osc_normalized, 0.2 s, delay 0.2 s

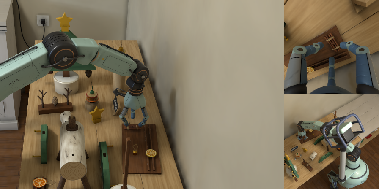R 587 206 55, 1 0 -100, 91 42 1, 50, tips 0 -33 146, 29 17 146, -29 17 146. Base. Camera 312 -1148 1147, 18 80 -57, 98 -16 8

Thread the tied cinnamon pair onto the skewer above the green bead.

[-0.001, 0.001, -0.064, 0.000, 0.000, 0.000, 0.29, 0.000, 0.000, 0.000, 0.000, 0.000, 0.000, 0.000, 0.000, 0.000, 0.000, 0.000, 0.000]
